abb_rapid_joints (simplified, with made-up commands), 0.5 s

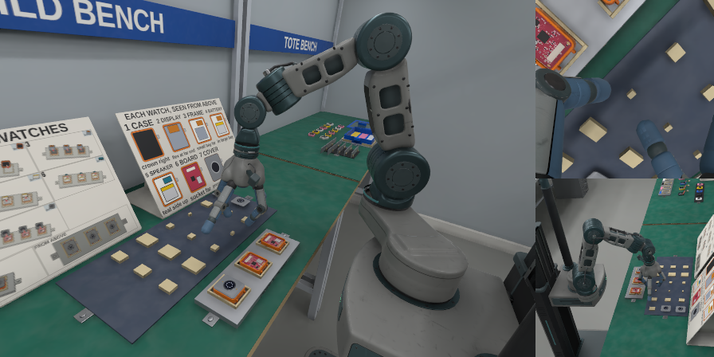R joints 58 -76 14 116 -9 47 27, 469 7 863, 0 11 -99, 100 -3 0, 43, tips 0 -31 157, 124 0 138, 0 31 157, -124 0 138. Torso joints 525. Base. Camera 161 519 1253, 38 -82 -42, -88 -46 9
MoveAbsJ [57.5,-75.9,14.3,116.3,-8.8,46.9,26.9], v10, fine, tool0;
g_MoveTo 42.8;
Set_thumb [0.0,-31.2,157.3];
Set_index [124.1,0.0,138.1];
Set_middle [0.0,30.5,157.4];
Set_ring [-124.1,0.0,138.1];
Set_torso [525.0];
Set_base [0.0,0.0,0.0];

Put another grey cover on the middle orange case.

MoveAbsJ [63.3,-64.3,24.4,102.1,-9.9,52.6,10.3], v300, fine, tool0;
Set_thumb [0.0,-30.6,157.5];
Set_index [123.8,0.0,138.3];
Set_middle [0.0,30.1,157.6];
Set_ring [-123.6,0.0,138.3];
